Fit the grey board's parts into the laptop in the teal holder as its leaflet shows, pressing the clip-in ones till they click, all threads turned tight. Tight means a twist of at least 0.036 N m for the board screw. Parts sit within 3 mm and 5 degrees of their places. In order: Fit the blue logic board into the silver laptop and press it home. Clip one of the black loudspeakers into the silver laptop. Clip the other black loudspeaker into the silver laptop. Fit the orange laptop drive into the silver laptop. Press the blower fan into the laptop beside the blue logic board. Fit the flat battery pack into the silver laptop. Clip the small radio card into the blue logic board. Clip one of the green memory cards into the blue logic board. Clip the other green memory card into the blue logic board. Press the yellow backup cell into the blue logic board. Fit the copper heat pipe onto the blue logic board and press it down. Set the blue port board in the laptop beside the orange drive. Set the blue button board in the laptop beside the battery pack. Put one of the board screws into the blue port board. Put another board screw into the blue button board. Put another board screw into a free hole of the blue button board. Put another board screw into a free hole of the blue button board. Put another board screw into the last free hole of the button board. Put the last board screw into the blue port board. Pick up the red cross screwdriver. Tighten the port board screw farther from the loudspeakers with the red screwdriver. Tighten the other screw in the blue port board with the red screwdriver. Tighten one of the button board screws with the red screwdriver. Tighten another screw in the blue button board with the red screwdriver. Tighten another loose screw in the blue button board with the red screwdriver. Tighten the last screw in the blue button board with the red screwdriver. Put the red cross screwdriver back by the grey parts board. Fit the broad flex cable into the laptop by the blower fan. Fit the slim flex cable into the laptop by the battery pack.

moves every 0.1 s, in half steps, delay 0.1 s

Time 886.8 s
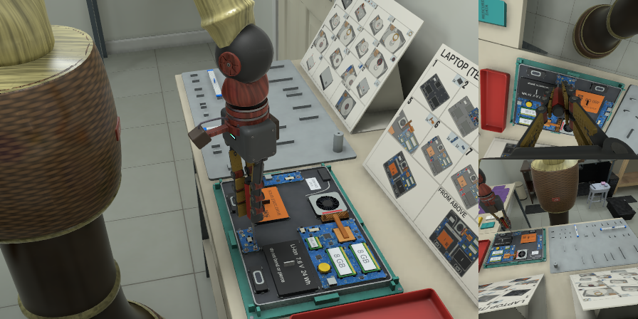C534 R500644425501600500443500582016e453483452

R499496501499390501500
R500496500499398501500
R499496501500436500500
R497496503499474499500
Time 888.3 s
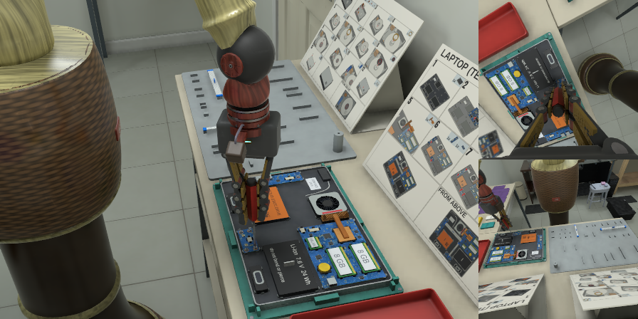C534 R500645425500600499402500518016e454484452

R497498500
R499496499
R500496500500500500500
R500496503
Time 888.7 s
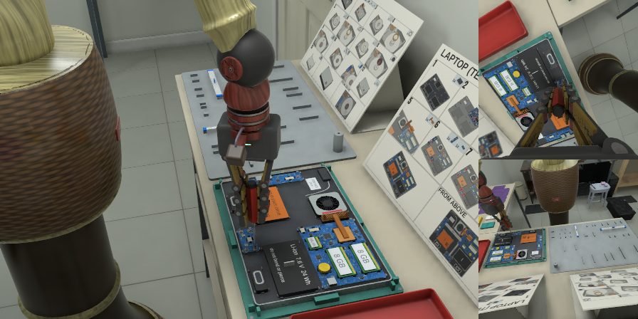C534 R500645425500600500402500518016e454484451

R496496504
hold
R496498502
R497500500503506500500
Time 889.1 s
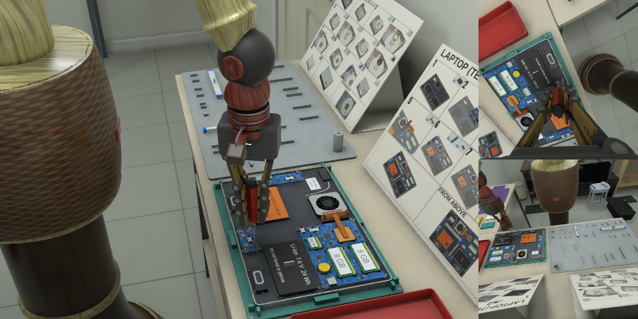C534 R500645425500600499402500518016e454484452

R499498501503544500500
R497498503500584500500
R497498503500604500500
R497498503500608500500
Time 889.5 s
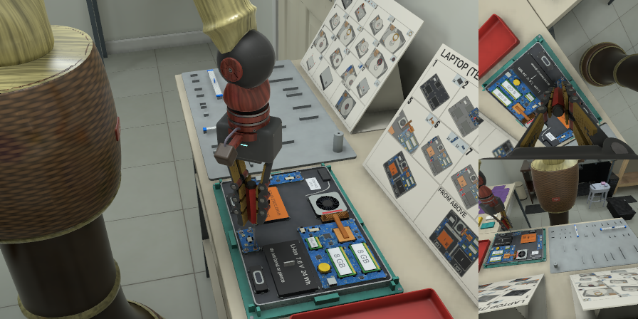C534 R500645425500600500411500546016e455484451

R497498503501608499500
R497498503501608499500
R497498503501610499500
R499498501503610500500
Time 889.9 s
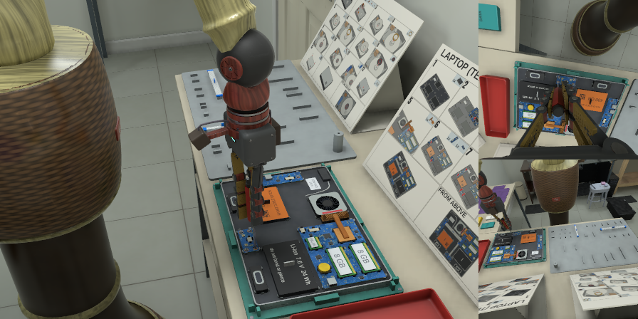C534 R500645426500600499469501595016e454484451

R499498501501608501500
R497498503500608500500
R497498503499610499500
R497498503500610497500
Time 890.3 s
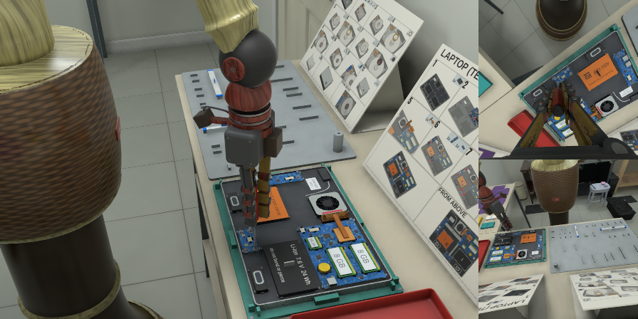C534 R500645426499600500545500589016e455484451

R499498501501610499500
R499498501501608499500
R499498501500608500500
R499498501500608500500
